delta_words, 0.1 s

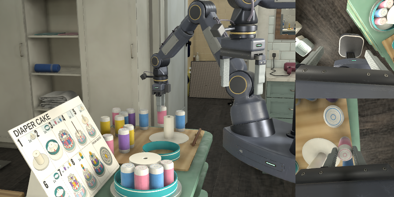R 52 461 1760, 0 100 0, 34 0 94, 40. L 233 200 969, 0 100 0, -50 0 87, 110. Base. Camera 576, 0 23 97, 100 2 0

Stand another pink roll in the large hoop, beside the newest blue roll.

R up 45 away 1 close 8 L right 0 tipaway 0 B500500500
